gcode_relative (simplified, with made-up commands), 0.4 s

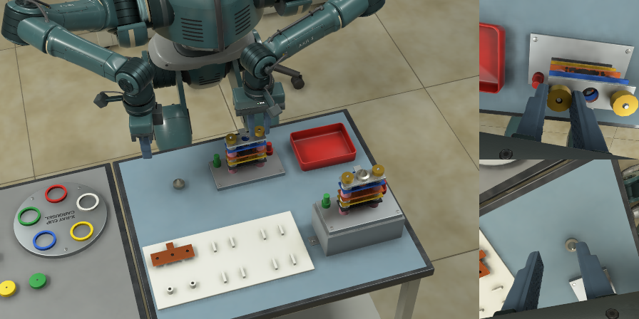R 440 -245 161, 1 0 -100, -98 19 -1, 36. L 436 17 133, 0 0 -100, -9 -100 0, 24. Base. Camera 1688 -330 1454, -66 16 -74, 27 96 -3

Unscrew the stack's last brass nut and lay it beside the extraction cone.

T2 G91 G1 X0.0 Y0.1 Z1.7 A0.0 B0.0 C29.3 S19.9
